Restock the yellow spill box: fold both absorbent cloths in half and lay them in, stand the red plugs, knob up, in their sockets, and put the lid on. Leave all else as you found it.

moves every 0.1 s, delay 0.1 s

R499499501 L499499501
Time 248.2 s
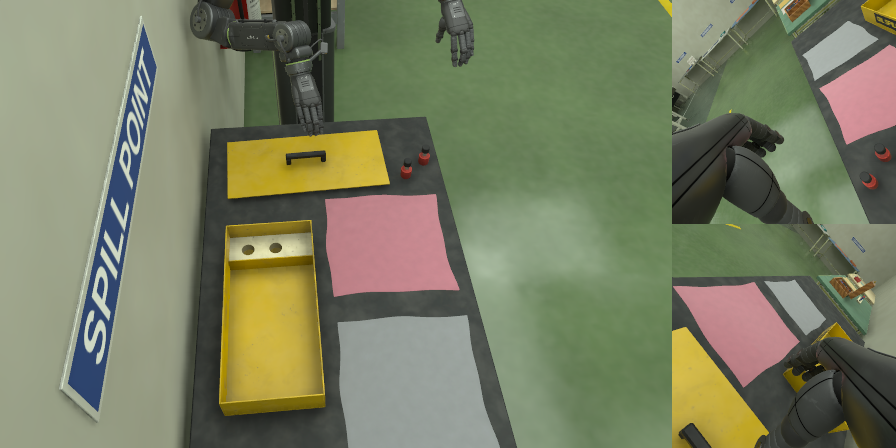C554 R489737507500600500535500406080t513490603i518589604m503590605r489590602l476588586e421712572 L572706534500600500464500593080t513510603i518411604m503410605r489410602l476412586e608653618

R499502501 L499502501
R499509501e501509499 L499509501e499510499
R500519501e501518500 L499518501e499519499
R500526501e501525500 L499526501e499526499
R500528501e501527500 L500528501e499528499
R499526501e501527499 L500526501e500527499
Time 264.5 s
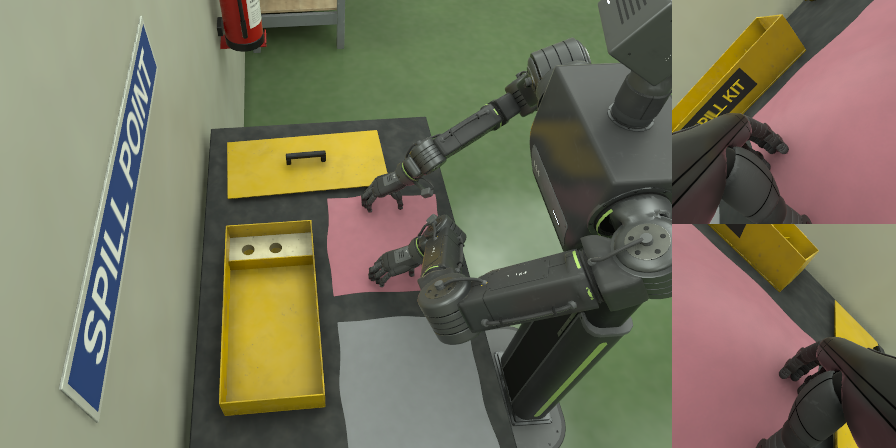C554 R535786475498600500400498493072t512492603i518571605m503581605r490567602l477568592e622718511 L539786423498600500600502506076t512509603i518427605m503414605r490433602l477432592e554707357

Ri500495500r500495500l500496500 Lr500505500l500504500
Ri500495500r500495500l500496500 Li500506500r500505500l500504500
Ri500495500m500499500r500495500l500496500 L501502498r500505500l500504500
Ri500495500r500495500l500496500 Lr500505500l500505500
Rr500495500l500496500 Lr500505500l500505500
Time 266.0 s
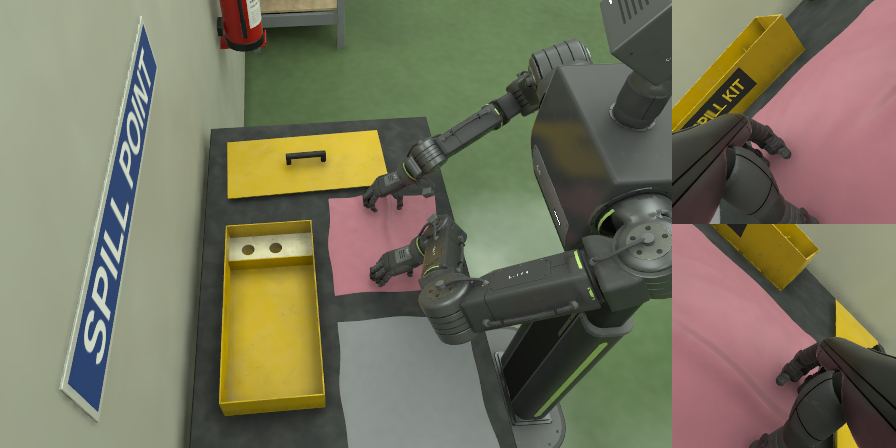C554 R536786475499600500400499493058t512499604i518561605m503579605r490568602l477570592e622718511 L539786423499600500600501505063t512501605i518435605m503415605r490428602l477426592e554707357

Rt501517500i500497499m500494500 Lt501486500l500501500
Rr500498500l500498500 Lt501486500i500503499m500506500r500502500l500501500
Ri500498500m500495500r500498500 Lt501486500i500503500m500507500r500503500l500503500
R498502499t501516500i500498500m500495500r500498500l500498500 Lt501486500r500503500
Ri500498500r500498500l500497500 Lt501486500i500502500r500503500l500502500
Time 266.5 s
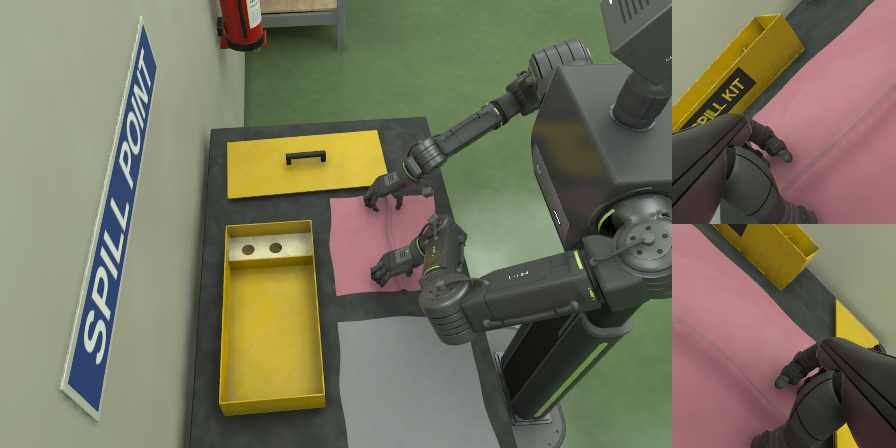C554 R536786475499600500400499493051t512502605i518558604m503575605r490565602l477567592e622718511 L540786423499600500600501505056t512497605i518440604m503418605r490430602l477429592e554707357

Rt501516499i500497500m500495500r500497500 Lt501485499i500503500m500505500r500503500l500502500
R498503500r500497500l500497500 Lm500505500
Rt502516499i500497500m500496500r500497500l500497500 Lm500505500r500502500l500502500
Rt502516499i500496500m500495500r500496500l500496500 Lt501485499i500503500m500507500r500504500l500504500
R498502500i500496500m500494500r500496500l500496500 Lt501485499i500504499m500507500r500504500l500504500
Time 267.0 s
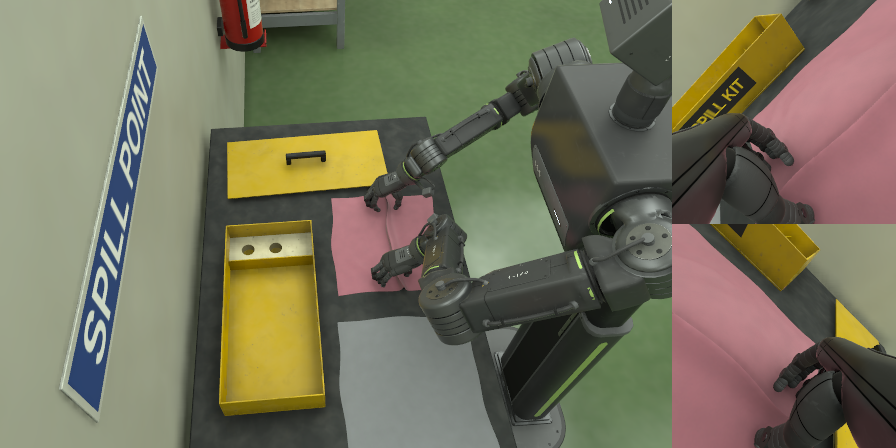C554 R536786475499600500400499493041t512508604i518553604m503570605r490561602l477562592e622718511 L540786423500600500600500505047t512493605i518444604m503422605r490434602l477432592e554707357

Rt501516498i500496499m500494499r500496500 Li500504499m500507500r500504500l500504500
Rt501516498i500496499m500495499r500496500l500496500 Lt501485498i500504499m500506500r500504500l500504500
R498503499t501515498i500496500m500495500r500496500l500496500 Lt501485498
Rt501513498i500496500m500496500r500496500l500496500 Lt501486498i500503500m500505500r500503500l500503500
Rt501513498m500497500r500497500l500497500 Lt501488499i500503500m500506500r500503500l500503500
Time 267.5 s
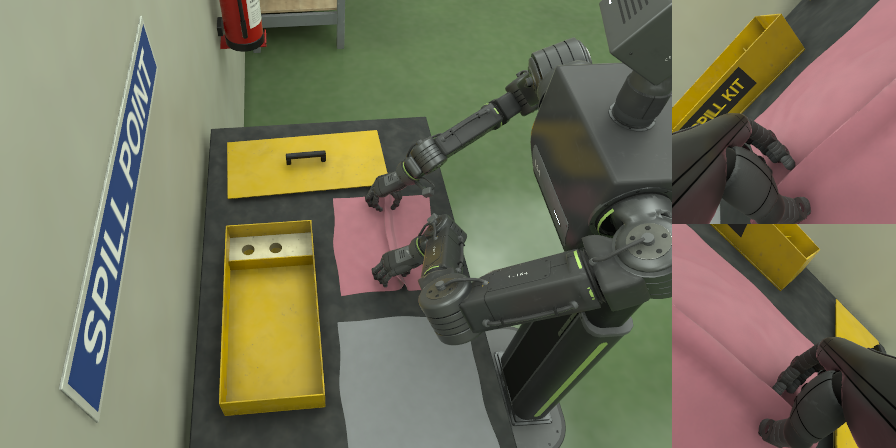C554 R536786475499600500400499493027t512515604i518548604m503563604r490555602l476557592e622718511 L539786423499600500600501505034t512485604i518449603m503428605r490440602l477438592e554707357

R499500499500500500500t501500501i500501502m500497501r500496500l500495500 L500500499500500500500t501491499i500504500m500506500r500504500l500504500
Ri500500502m500496501r500495500l500494500 Lt501493499i500504500m500507500r500504500l500504500
Ri500498501m500496500r500495500l501494500 Lt501493499i500504500m500508500r500504500l500504500
Ri500495500m500495500r500495500l501494500 Lt500495499i500504500r500504500l500504500
Ri500495500m500495500r500495500l500494500 Lt500496499i499504499m500508499r500504500l500504500
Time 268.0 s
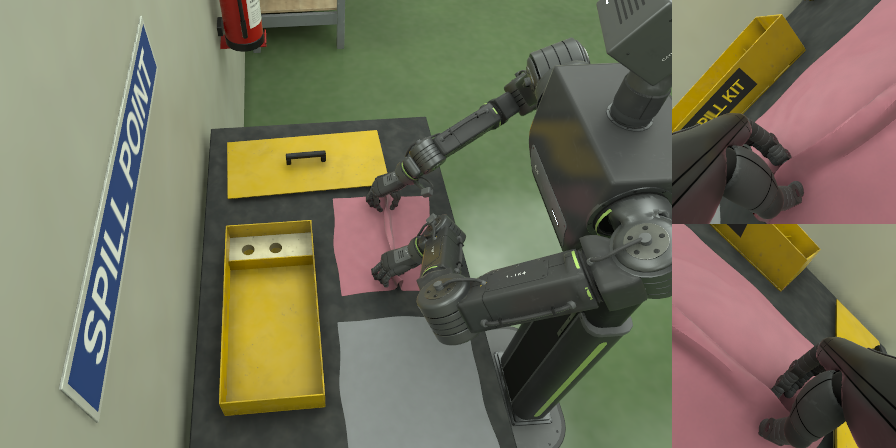C554 R536786475500600500400500493023t512515605i518544605m503557605r490548602l477548592e622718511 L538786423499600500600501505016t514472603i518455604m503433605r490446602l477444592e554707357

Ri500495499m500495500r500495500l500494499 Lt500496499i499504499m500508499r500504500
Ri500495499m500495500r500495500l500494499 Lt500496499i500504499l500503500
Rm500495500r500495500 Lt500495499i500504499m500504500r500503500
R501500500m500495500r500496500 Li500505499m500503500l500503500
Rm500494500 Lt500495499r500502500
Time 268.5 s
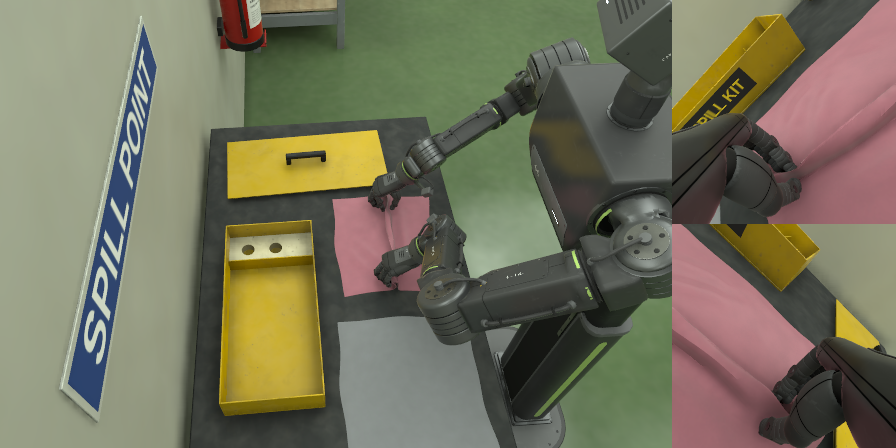C554 R536785475499600500400499493016t512515605i518538604m503550606r490541603l476540591e622718511 L539786423499600500600501505008t513470602i517457604m503441604r490451602l476449592e554707357

Rm500494499 Lt500494499i500506499m500502500r500502500l501503500
Rm500493499 Li500507498m500502500r500502500
Rm500493499 Lt501493498i499507498m500502500r500503500l500502499
Rm500494499 Lt501492498i499508498m500502500l500502499
Rt500506499i500504501m500498499 Lm500502500r500502500l500502500
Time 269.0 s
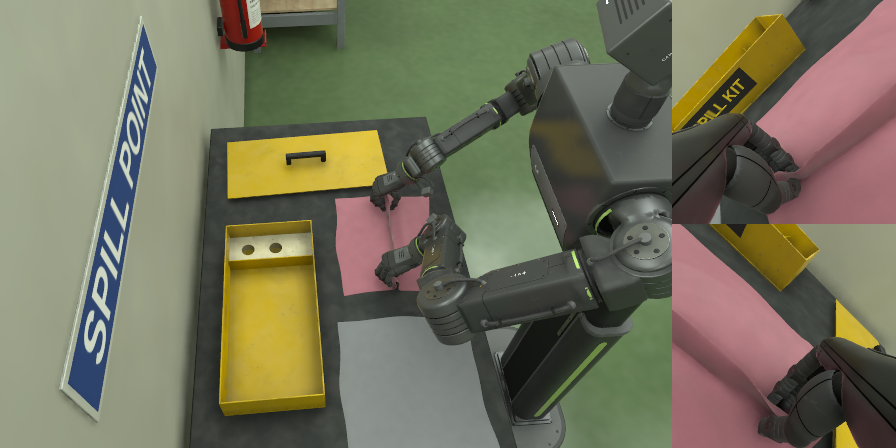C554 R536785475499600500400499493012t513516605i518538604m503543606r490538602l477540591e622718511 L539785423499600500600501505005t513469603i518458605m503445604r490454602l477453592e554707357

Rt500514498i500501500m501499499 Li499509497m500502500r500502500l500502500
R501500499t501519497i499497499m501499499 Lt501491497m500503500r500503500l500502500
Rt501518496i499494498m501498499 Lt502490497i499509496l500502500
Li499510496l500502500
Rt501512496i500493497m500497499 Lt502489497
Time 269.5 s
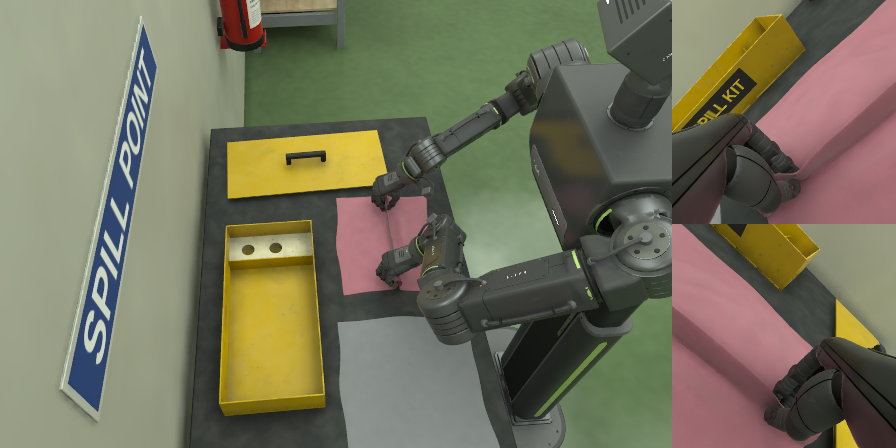C554 R536786475499600499400499493001t513527604i517540605m504540604r490538602l477540591e622718511 L539785423499600500600501505003t512469603i518458605m503448604r490458603l477456592e554707357

Rm500496499 Lm500502500r500502500l500502500
Rt501512497i499493497 Li498510496
R500499499t501513497m500496499 L500500499t502488496
R500496499 L500498499m500502499l500501500
R499492500t501514496i498492496m500495498 L500493499e496494500
R499488500 L500488499e491486503
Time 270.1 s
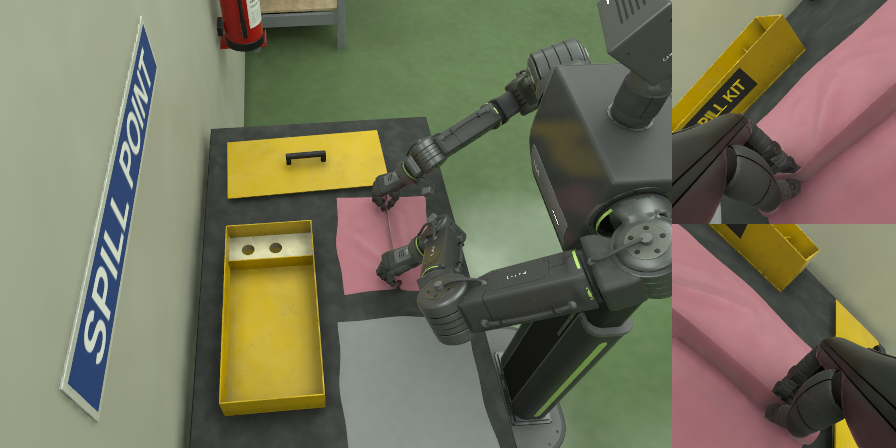C554 R536785475499600499400499493000t513529604i518540605m504539605r490538602l477540591e622718511 L539785423499600500600501505002t512469604i520459605m503450604r490460603l476458592e554707357

R499484499i499491496 L500485499r500501500e487479506
R500483499 L500483499e485475509
R500483499 L500484498e486474509
R500486499501501500500 L500486498500499500500e490480507
R500489499 L500490498e494487504
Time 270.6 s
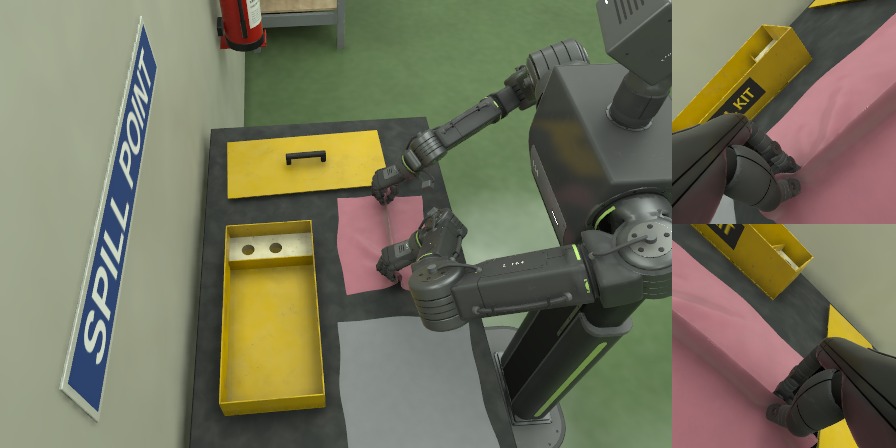C554 R535779475499600500400499493000t512529604i516540605m503538605r490538602l477540591e622715513 L538779423499600500600501505002t512469604i520459605m503450604r490460603l476459592e549699359

R500494499
hold
hold
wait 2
R498492499500500502500 L498492499500500501500e496491504
R495483499500500503500 L494483498499500502500e491478507
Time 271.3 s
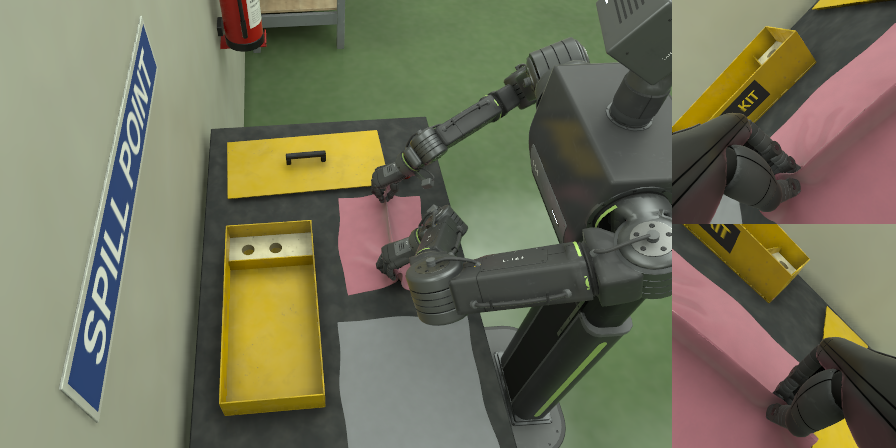C554 R535777475499600500400499494000t512529604i516540605m503538605r490538602l477540591e621715514 L538777422499600500600501506002t512469604i520459605m503450604r490460603l476459592e547696360

R489467499500500505500 L488467498499500504500e485458511
R483454498499500506500 L483454498499500506500e483444512
R478443498499500508500 L478443498499500508500e484434510
R477438497499499508500 L476438497499500508500e488433506
R476436496500499509500 L475436496499501509500e493436503
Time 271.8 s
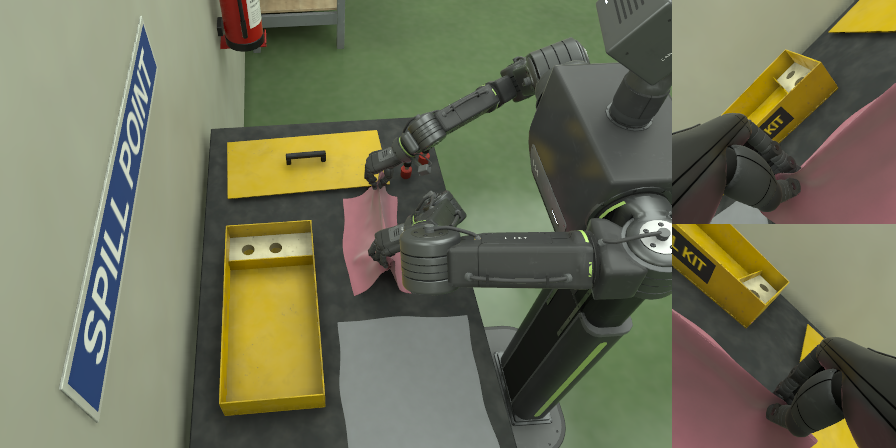C554 R528761474491600499401491494000t512529604i516540605m503538605r490538602l477539591e619712517 L531761422491600499599509506002t512469604i520459605m503450604r490460603l476459592e542679363

R475438494500499509500 L474437494499500509500
R470447488500500509500 L471446487499500508500
R466459479499500508500 L466459479499500507500
R459473468499500506500 L459474467499500506500
R454484459499499505500 L454485459500499506500
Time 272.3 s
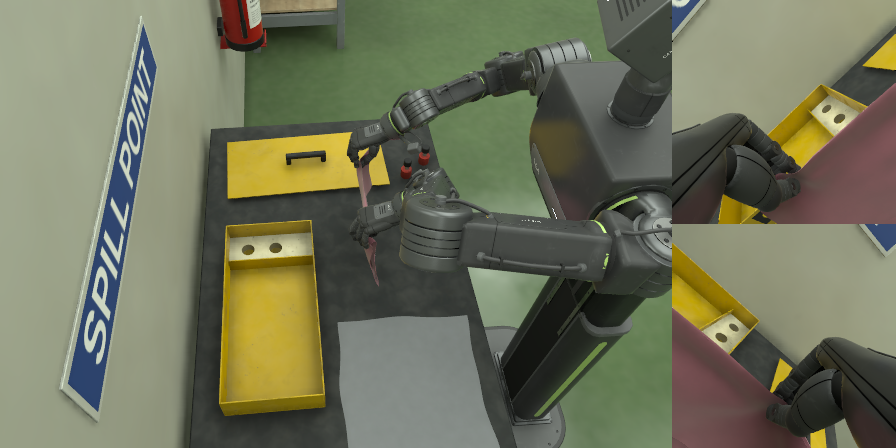C554 R515738470479598499402479494000t512529604i516540605m503538605r490538602l477539591e608711518 L518738417480598498598520506001t512469604i520459605m503450604r490460603l476459592e540657360

R451491453500499505500 L452492453500499505500
R450494450500499506500 L452495451500499505500e504501454
R450494450500499506500 L452495451500499505500e506506453
R451495450499499506500 L452496450499499505500e507507458
R450495450499499506500 L451496451499499505500e508510461
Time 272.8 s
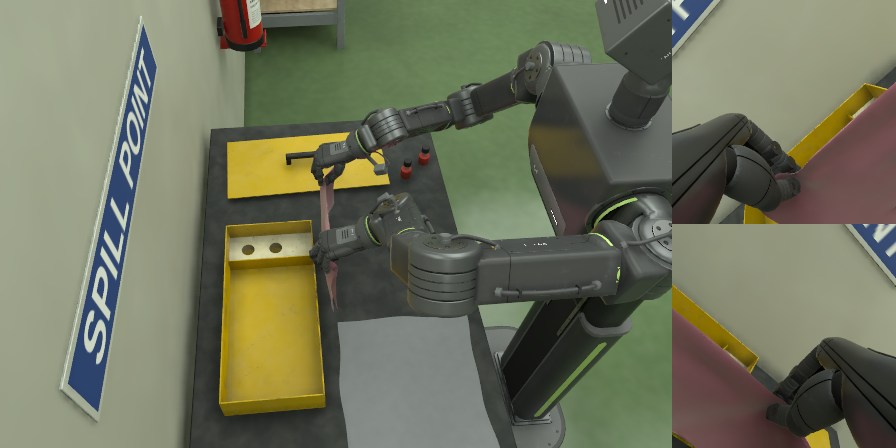C554 R494735451473596498404473493000t512529604i516540605m503538605r490538602l477539591e586722502 L498735399474596498596526507001t512469604i520459605m503450604r490460603l476459592e541655342

R450495450499499505500 L451496451499500505500e509514463
R450495450500499505500 L451496451500500506500e511519462
R451495450500499505500 L451496450500500506500e511518467
R451496449500499506500 L451496449500499506500e509513476
R451496450500499506500 L451496450500499506500e506510484
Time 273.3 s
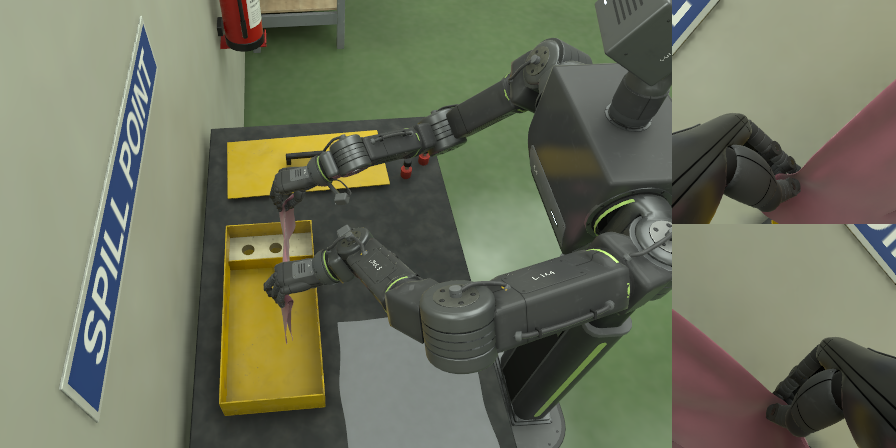C554 R472733430467594497406467493000t512529604i516540605m503538605r490538602l477539591e567723481 L476733378467594497594533507001t512469604i520459605m503450604r490460603l476459592e545660326

R451497451499499506500e461475457 L452497452500499505500e504509492
R453498454499499506500e463471459 L454499455500499505500e501511497
R461506462 L462506462499499504500
R471515472500499504500 L471514471499500504500
R483526483 L483525483
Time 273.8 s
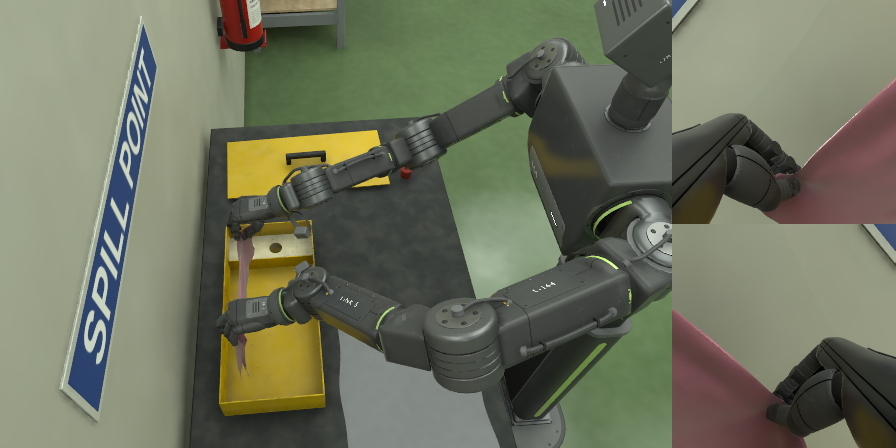C554 R452733411461592497408461492000t512529604i516540605m503538605r490538602l477539591e551714462 L457734359461592496592539508001t512469604i520459605m503450604r490460603l476459592e547663322

R492535492 L492535492
R500540498 L500540498e498533514
R505541501500500499500 L505541501500499499500e499529515
R512539502500500497500 L512538502500500498500e500523511
R518536502500500496500 L518534502501500496500e501520505
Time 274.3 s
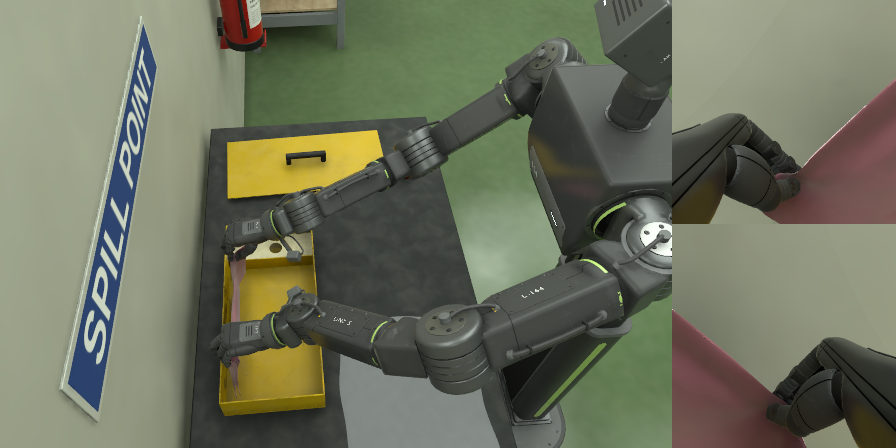C554 R449748408460591497409460491000t512529604i516540605m503538605r490538602l477539591e551713455 L454748356461592496591540508001t512469604i520459605m503450604r490460603l476459592e546674325

R524532502500500495500 L523531503501500495500e503514501
R527530503500500494500 L527529503501500494500e503515498
R529528503500500493500 L529528503500500493500e507516494
R529528504501500493500 L530527503500500493500e508517492
R529526504501500492500 L530526502500500492500e508514493
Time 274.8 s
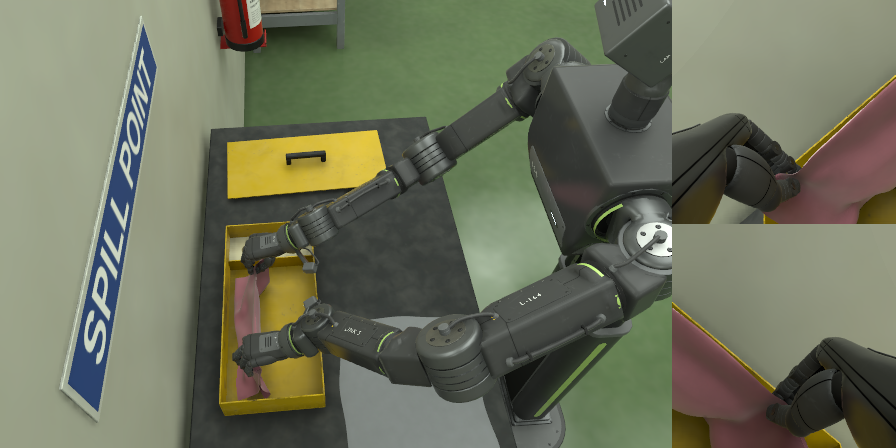C554 R459761409467594497406467491000t512529604i516540605m503538605r490538602l477539591e556719456 L464762357468595497594532508001t512469604i520459605m503450604r490460603l476459592e548681325

R530526503501500492500 L531526503501500492500e506511495
R530525503501500492500 L530524502501500492500e504508497
R530524503501500492500 L530523503501500492500e504507497
R528521503500500493500 L528521502501500493500e503506498
R526520503500500493500 L527520503500500493500
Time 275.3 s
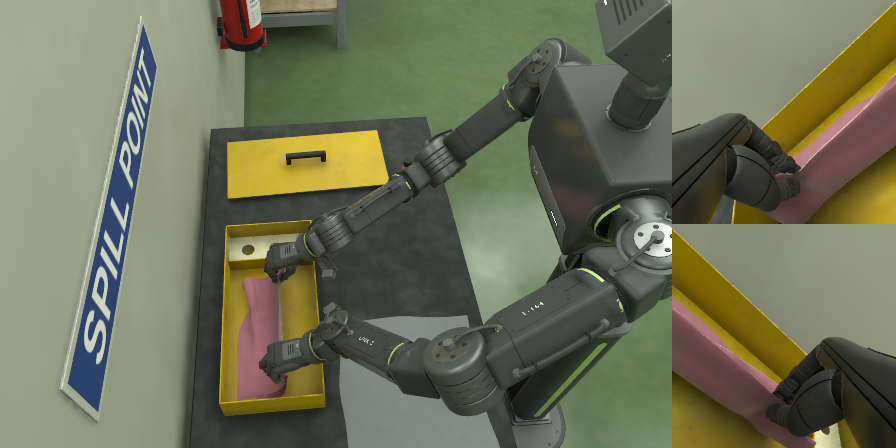C554 R472772410478598498403478491000t512529604i516540605m503538605r490538602l477539591e563724459 L476772358479598498597521509001t512469604i520459605m503450604r490460603l476459592e551685322

R521515503500500494500 L521515502500500494500
R515510502 L516510502
R509505502
R505502501500499499500 L505502500500500499500
L502500500
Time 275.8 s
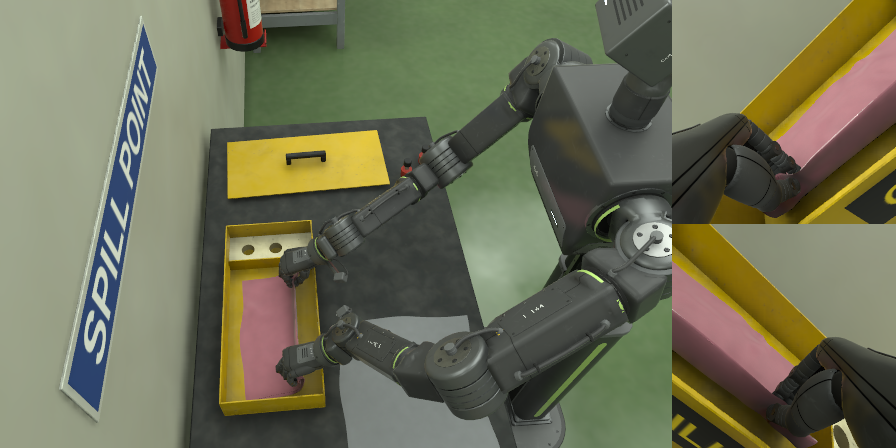C554 R479778411484599498402484491000t512529604i516540605m503538605r490538602l477539591e567727461 L483778359485599498598515509001t512469604i520459605m503450604r490460603l476459592e552687321

hold
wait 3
R501499502 L501499501
hold
hold
L502499501
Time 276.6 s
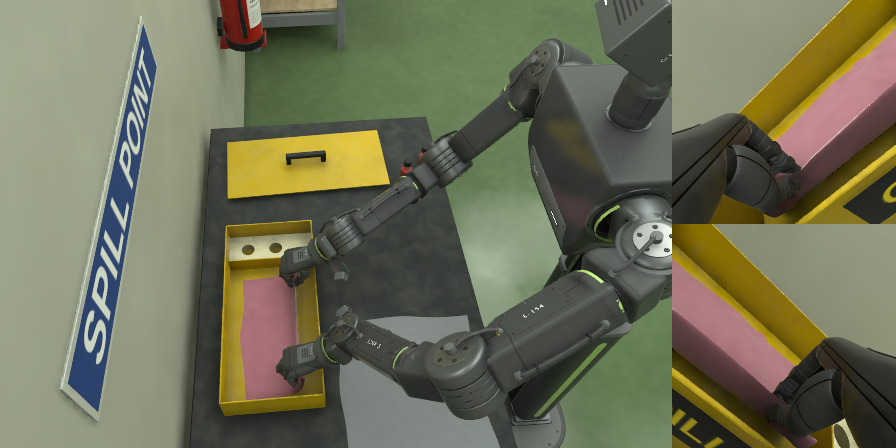C554 R479778411485599498402484490000t512529604i516540605m503538605r490538602l477539591e567727462 L483778359485599498599515509001t512469604i520459605m503450604r490460603l476459592e552687321

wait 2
L501499500
hold
Re489493508
Re481486516
Re474479521
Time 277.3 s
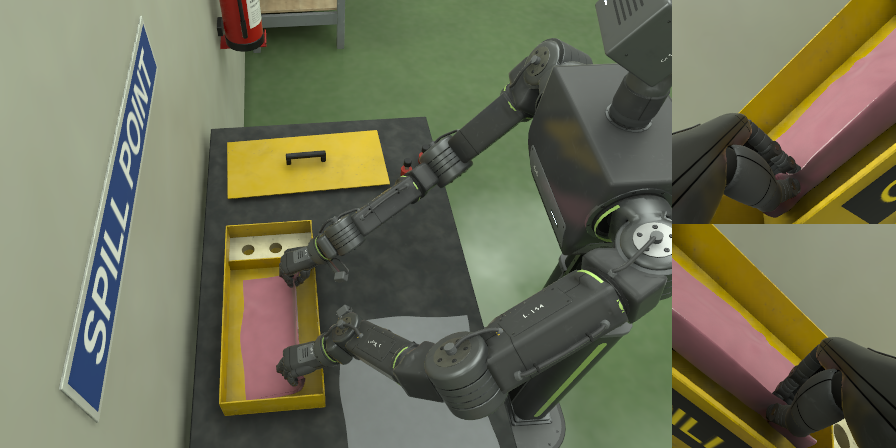C554 R479778411485599498402484490000t512529604i516540605m503538605r490538602l477539591e567727462 L483778359485599498599515509001t512469604i520459605m503450604r490460603l476459592e552687321

Re472476520
Re472474517
Re472472514
Rt502512496m501497498l500501501e473472510 Li497509496m500501500
Rt501501500i502502501m500509502r498511503l496510503 Lt501500501i498497501m500491502r498489503l497490502
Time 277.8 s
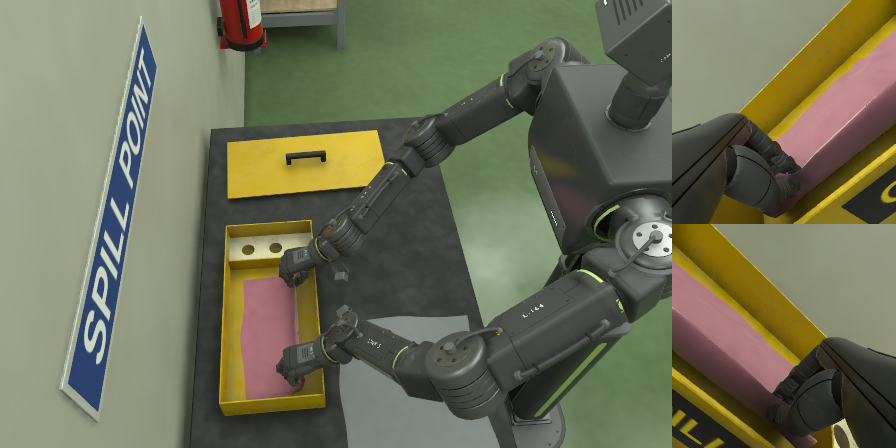C554 R479778411484599498402484490000t512529604i516540605m503538605r490538602l477539591e556718470 L483778359485599498599515509001t512469604i520459605m503450604r490460603l476459592e552687321

Rt500478503i503530504m499533504r497529505l495529502 Lt501524503i500474504m500477503r498470504l496473502
R502499501500500499500t500463500i502546500m500548501r499543501l499540496 Lt501539500i499458501m500465501r499456500l499459496
Rt500464498m500537498r500535498l503534492 Lt501537498i500459498m500473500r501463497l503469494
Ri500523495r502520496l504520493 Li498474496m500482498r502479496l503481493
Rm500508497r502511496l503509495 Lr501491497l502491495
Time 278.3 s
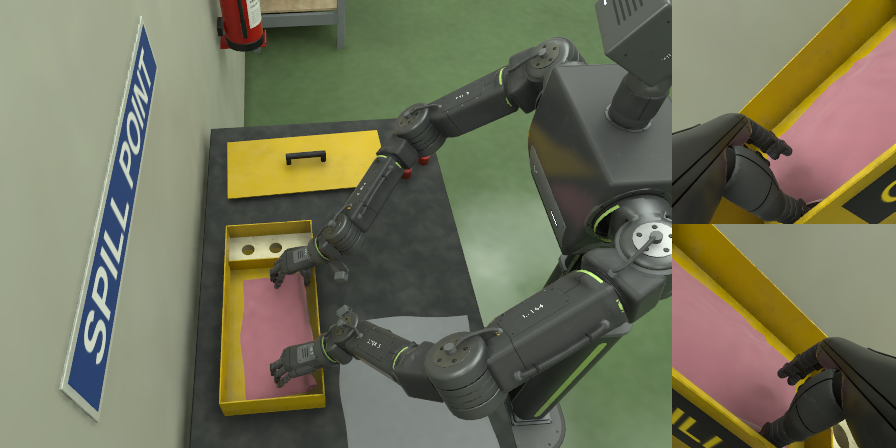C554 R479778411485599498402485491070t512498606i518579607m503582608r488579606l473578591e552713472 L483778359485599498599515509069t513502605i519423608m503418607r488419605l474421590e552687321

Rl502503498 Ll501495497
Rr501504499l501502499
Rt501497499i500504499l501500500
Rt501496499
Rl500501500 Lt499502499
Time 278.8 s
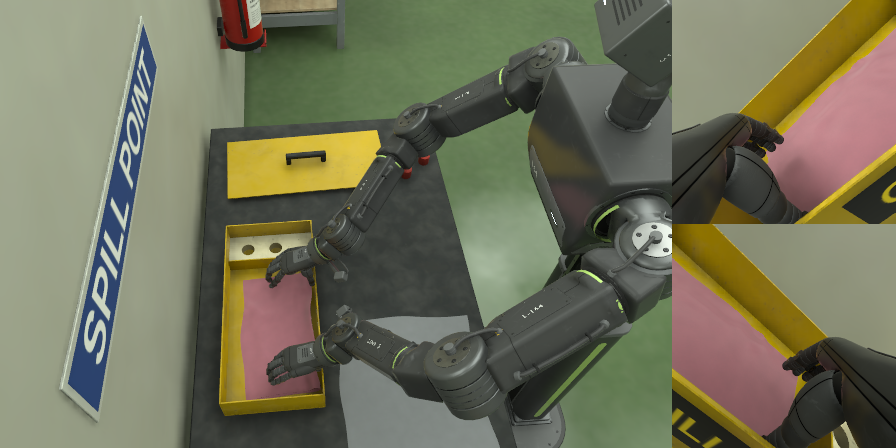C554 R479778411485599498402485490080t512492604i518586605m503590605r490590602l477588586e552713472 L483778359485599498599515509080t513510604i518411604m503410605r489410602l477414587e552687321

Rl500501500
Rt501495498l499501500
hold
hold
Rt500495498
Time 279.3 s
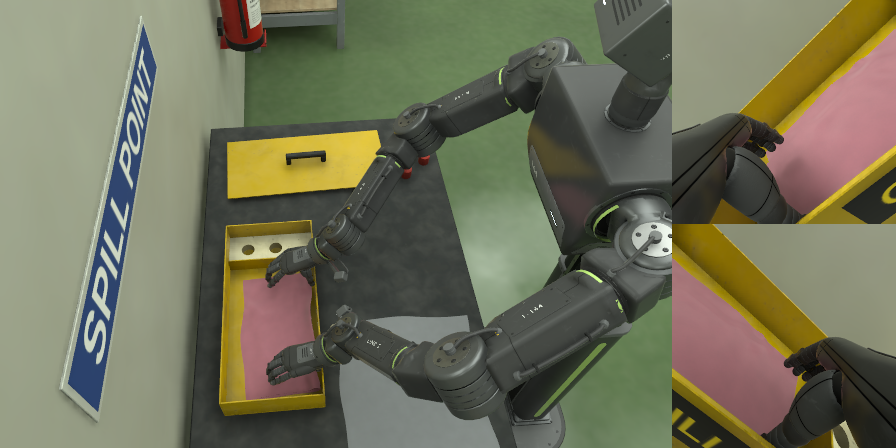C554 R479778411485599498402485490080t513491604i518589604m503590605r490590602l476588586e552713472 L483778359485599498599515509080t513510603i518411604m503410605r489410602l476413586e552687321

Rt500494498 Lt500502499
hold
Lt500503499
hold
Rt501493497
Lt500502499
hold
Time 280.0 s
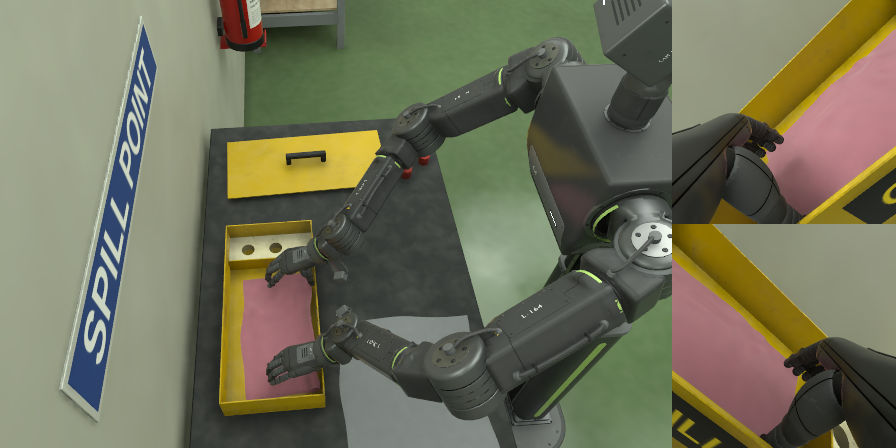C554 R479778411485599498402485490080t513491604i518589604m503590605r490590602l476587586e552713472 L483778359485599498599515509080t513509603i518411604m503410605r489410602l476413586e552687321

Lt500502499
Lt500502499
Rt500493497 Lt500501499
Rt500492497
Lt500501500
Lt500501500
Lt499500500
hold
hold
Rt500491496 Lt500501500
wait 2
Lt500503500
Lt500504500
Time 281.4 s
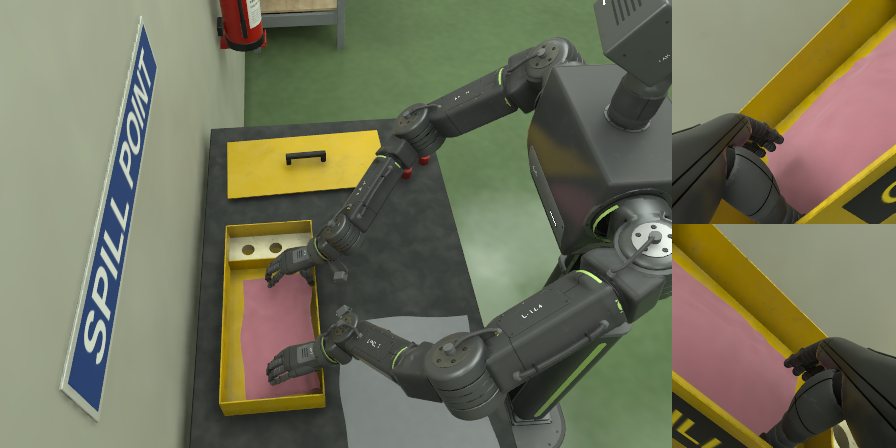C554 R479778411485599498402484491080t513490603i518589604m503590605r490590602l476587586e552713472 L483778359485599498599515509080t513506604i518411604m503410605r489410602l476413586e552687321

Lt500504500
hold
hold
Rt501491496
hold
hold
Lt500501500
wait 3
Rt500492496
L502498500
hold
R502497500 L501497500
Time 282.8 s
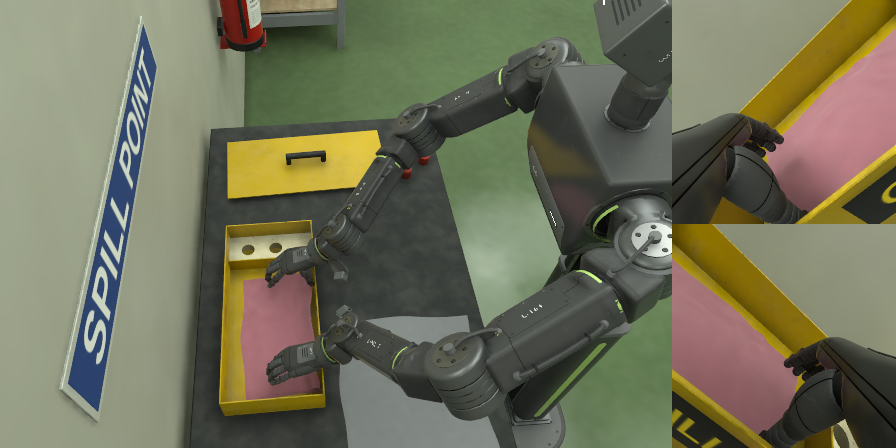C554 R479778411484599498402484490080t513491603i518589604m503590605r490590602l476587586e552713472 L483778359485599498599515509080t513510603i518411604m503410605r489410602l476413586e552687321

R502496501t500492497 L501496500t500502499
R503490501t501493497 L502490501
R503482501t501494497 L502482501t500501500
R502467500e492487511 L502467501
R503453500t500494497e489482514 L503454500e498468486
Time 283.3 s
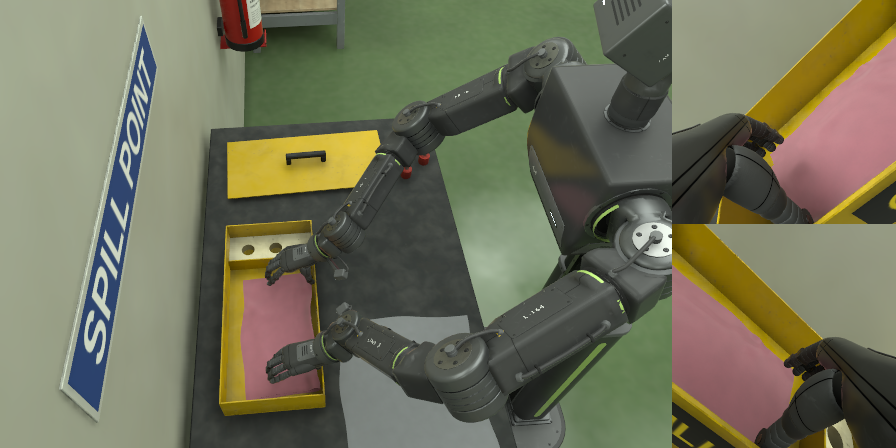C554 R479774411484599498402484490080t514491603i518589604m503590605r490590602l476587586e552713473 L483774359485599498598515509080t513510603i518411604m503410605r489410602l476413586e552685320

R509447496500500499500t500495497e489482514 L507448496e501462481
R517451492e492486510 L515452492500500498500
R530467484501500498500t499499500e496494502 L529467484501500497500e517478468
R542484476501501496500t499502502 L541483476501501496500e528492461
R551497469501501495500 L551497469501501495500e535500458
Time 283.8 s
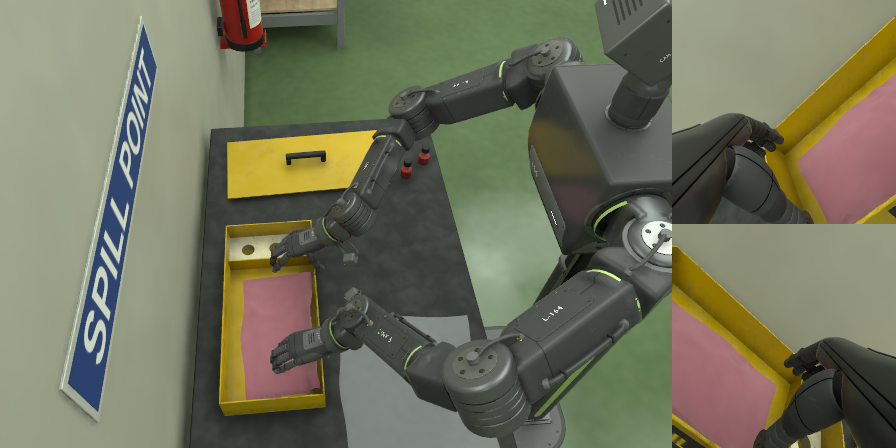C554 R485757408486599499401486491080t513487601i518589604m503590605r490590602l476587586e549707479 L489756356487599498599514509080t513511603i518411604m503410605r489410602l476413586e554672311

R557504465500501495500 L556505465500501495500e538501460
R560507463500500495500t500501501e495500479 L557508465500501495500e542503461
R560508463500500495500e470465473 L558509465500501495500e547505463
R560508465500501495500e455438461 L558509465500501495500e550504465
R558510470501502495500e457430447 L558510465500501494500e555506467
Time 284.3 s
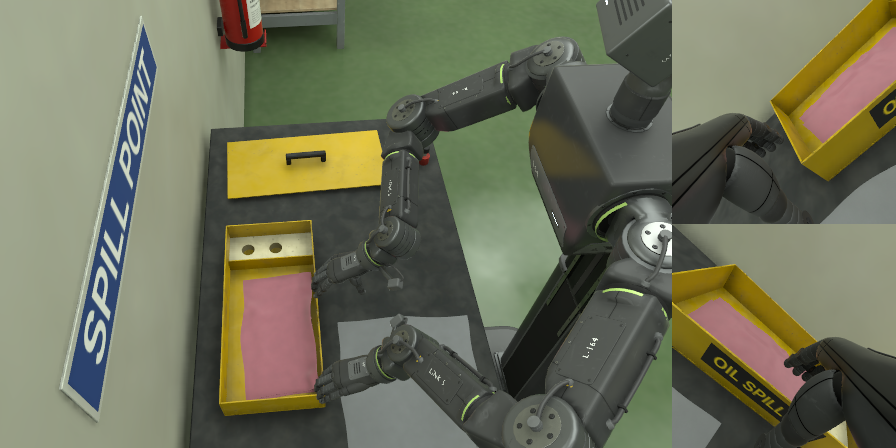C554 R512759391493600498401492491080t513490603i518589604m503590605r490590602l476587586e543701469 L514758340493600499600507507080t513511603i518411604m503410605r489410602l476413586e575673290

R556514476502502495500e472444442 L557514469501501495500e552506474
R555520480502501495500e487464442 L556519474501501496500
R552529488e498484451 L554528483500500497500
R549538495e506502459 L551537492
R542542501e511516470 L543542500
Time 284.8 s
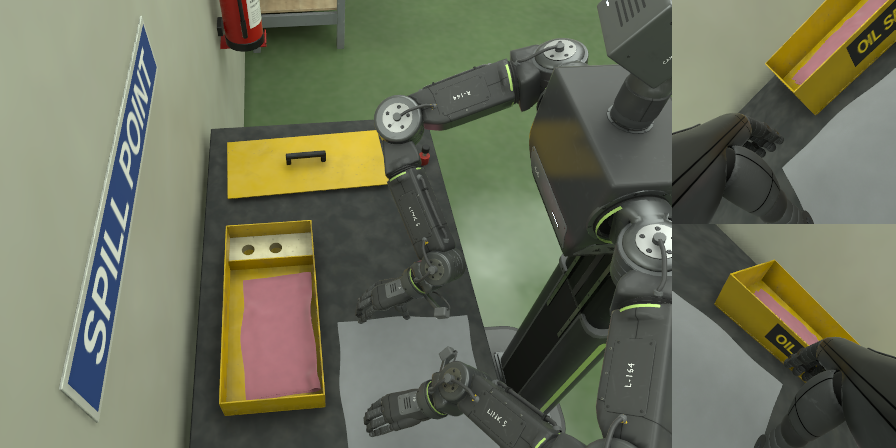C554 R533767383497600500400497493080t513490603i518589604m503590605r490590602l476587586e536687450 L535766330498600500600502506080t513511603i518411604m503410605r489410602l476413586e591675283

R535542503e514525479 L535542502
R524533502e513524489 L524533503
R514523501e510519496 L515523502
R507512501 L508512502
hold
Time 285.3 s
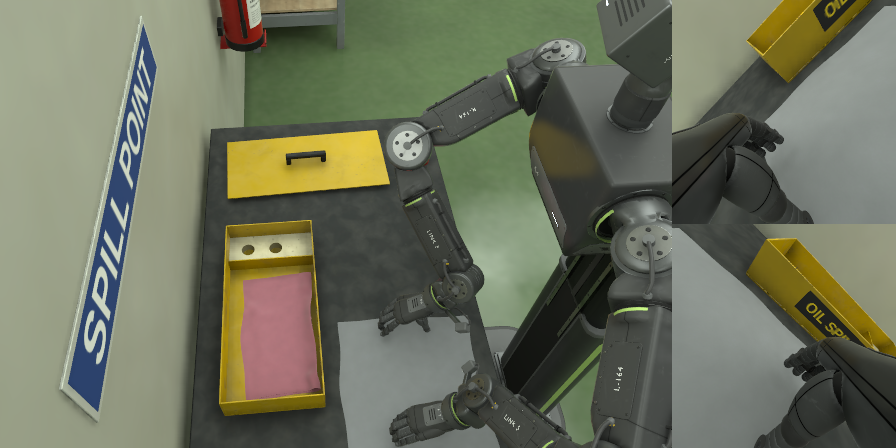C554 R544781383498600500400498493080t513490603i518589604m503590605r490590602l476587586e541695442 L547781330499600499600501507080t513511603i518411604m503410605r489410602l476413586e593683284

hold
hold
R500505501500501499500 L501506501
R499510501e505511504 L501512501501501500500
R500512501e507515506 L501514501
R500510502e507515507 L501510501
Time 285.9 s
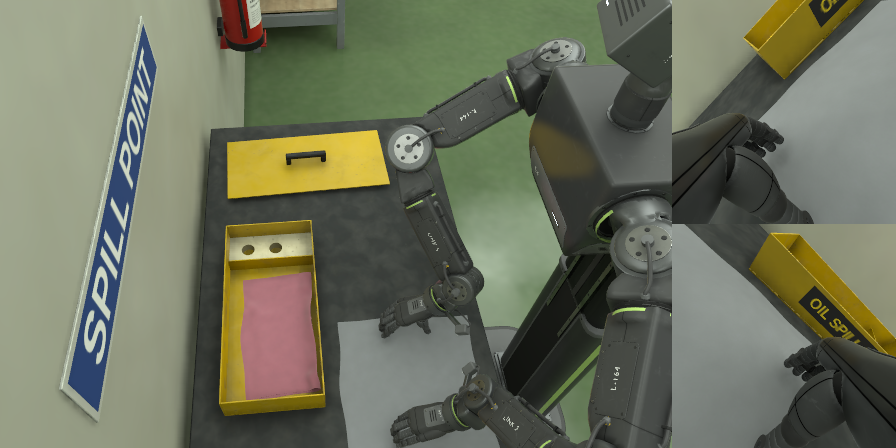C554 R544783383499600500400499493080t513490603i518589604m503590605r490590602l476587586e542698442 L547783331499600500600501506080t513511603i518411604m503410605r489410602l476413586e592685285

R501507502e506512506 L501506501
Re504510506 L501504501
L501503501
R500502501t500499500 Lm501501500
Rm501499501
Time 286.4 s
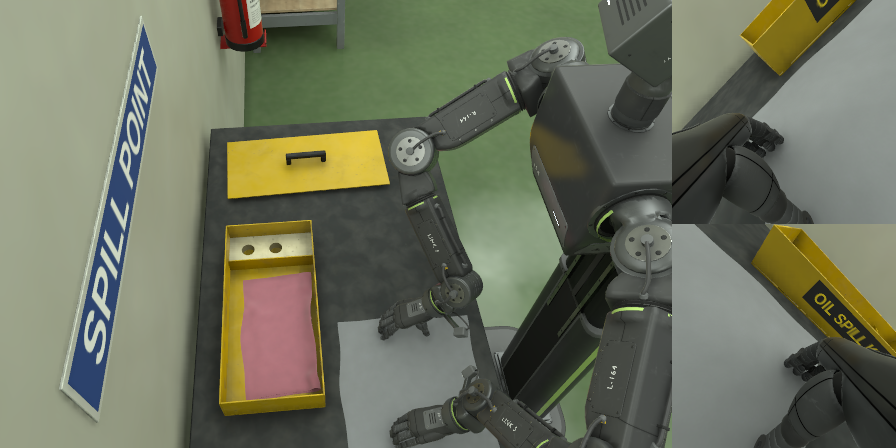C554 R544786383499600500400499493080t513490603i518589604m503590605r490590602l476587586e544703445 L547786331498600500600502506080t512511603i518411604m503410605r489410602l476413586e591687286

Lt500499500
Lm501501501
hold
Rt500502501i500497501m500498501l500499500 Lt501496501i500501500m501503501r501501500l500501501
Rt500509501i500493501m500494500r500495500l500496502 Lt500488502i500509501m501507501r501505500l500504502
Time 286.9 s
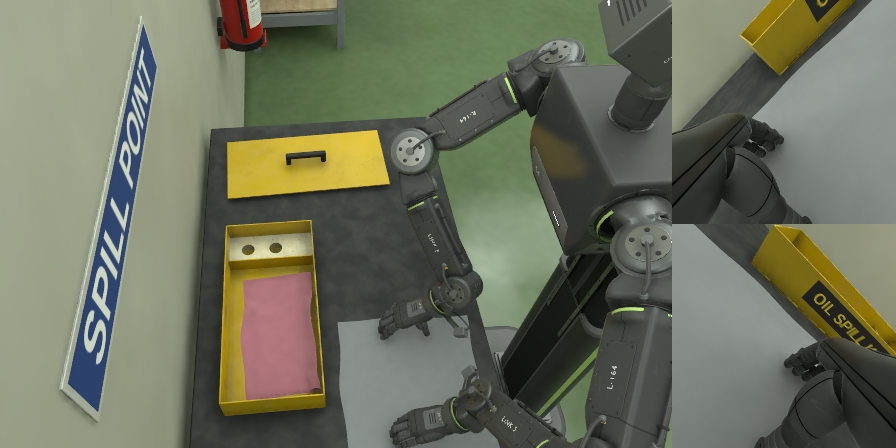C554 R544786383498600500400499494080t513489603i518589604m503590605r490590602l476587586e544703445 L547786331498600500600502506080t512512603i518411604m503410605r489410602l476413586e591687286

Rt500508501l500496502 Li500509501r500505500
Rt500506501i500494500r500496500l500495502 Li500508501r500505500
Ri500494500m500493501r500496500l500495502 Lt500496501i500507501r500505500
Ri500494500m500493501r500496500l500494502 Li500506500m500507501r500505500
Ri500494500m500493501r500496500l500495501 Li500506500r500505500
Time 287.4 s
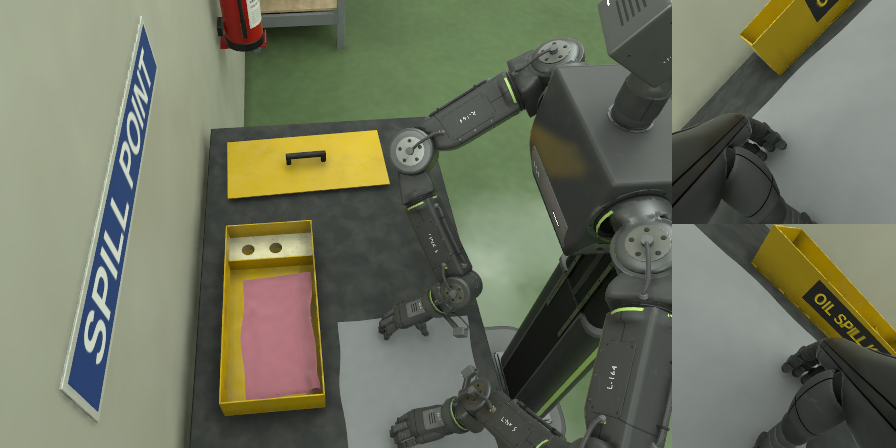C554 R544786383499600500400499494080t513491604i518581605m503587604r490584602l477577591e544703445 L547786331499600500600501506078t512506604i518420605m503411605r490417602l476417588e591687286

R501503501t500508501i500494500r500496500l500496500 Li500506500r500505500l500505502
Rt500509501i500493500r500495500l499499499 Li500507501m501507501r500505500l500510504
Rt500509501i500493501r500495500l499501499 Lr500505500l501513503
R501502501t500504501i500493501m500498501r500495500l499503498 Li500506500r500505500
Rr500495500l499503498 Li500505500r500505500l500505500
